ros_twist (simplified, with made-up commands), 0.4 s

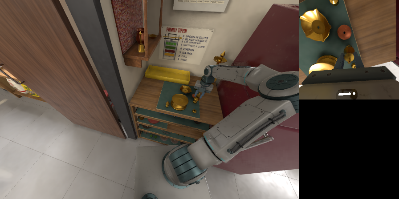R 513 -252 96, 0 0 -100, -53 -85 0, 29. Base. Camera 1 147 672, 65 -2 -76, -4 -100 0

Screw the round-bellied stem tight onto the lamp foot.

twist: {linear: {x: -0.011, y: 0.046, z: 0.132}, angular: {x: -0.02, y: 0.00, z: 0.38}}
gripper: {position: 0.019}
cmd_vel: {linear: {x: 0.000, y: 0.000}, angular: {z: 0.000}}
